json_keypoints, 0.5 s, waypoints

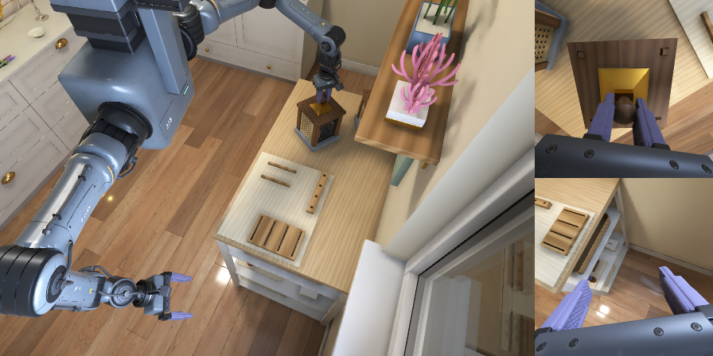R 212 -456 1062, 58 24 -77, 37 -93 -1, 94. L 491 463 1046, 0 0 -100, -86 -51 0, 28. Base. Camera 507 -608 2045, -13 52 -84, 97 23 -2
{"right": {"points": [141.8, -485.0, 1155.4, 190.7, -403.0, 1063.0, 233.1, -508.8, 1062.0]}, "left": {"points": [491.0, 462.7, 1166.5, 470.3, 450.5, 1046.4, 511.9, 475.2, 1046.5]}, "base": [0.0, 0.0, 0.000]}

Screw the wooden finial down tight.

{"right": {"points": [141.7, -484.9, 1155.3, 190.6, -403.0, 1062.9, 233.0, -508.8, 1061.8]}, "left": {"points": [491.1, 462.4, 1166.4, 459.6, 460.4, 1046.4, 522.8, 464.6, 1046.5]}, "base": [0.0, -0.1, 0.000]}
